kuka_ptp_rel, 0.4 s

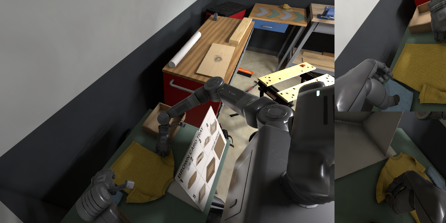R joints 64 43 -100 80 118 -55 -94, 390 -181 814, 0 0 -100, -37 93 0, 0, tips 16 45 120, 21 58 123, 4 58 123, -13 59 122, -27 61 110. L joints 27 7 -10 106 30 -97 -20, 480 121 984, 0 0 -100, -75 66 0, 47, tips 15 -16 125, 21 -78 125, 4 -78 126, -12 -78 122, -28 -80 109. Torso joints 395. Base. Camera 170 188 1689, 31 -57 -76, -89 -46 -2

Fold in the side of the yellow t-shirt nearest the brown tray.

R: PTP_REL {A1 -0.04, A2 -0.10, A3 -0.01, A4 0.21, A5 -0.19, A6 0.18, A7 0.32}
R: SET_thumb({thumb_x 0.7, thumb_y 3.2, thumb_z -1.5})
R: SET_index({index_x 0.3, index_y -2.7, index_z -0.6})
R: SET_middle({middle_x 0.0, middle_y -2.3, middle_z -0.7})
R: SET_ring({ring_x 0.0, ring_y -2.3, ring_z 0.0})
R: SET_little({little_x 0.0, little_y -2.3, little_z 0.0})
L: PTP_REL {A1 0.03, A2 -0.01, A3 -0.01, A4 -0.06, A5 0.00, A6 0.01, A7 -0.01}
L: GRIP(47.0)
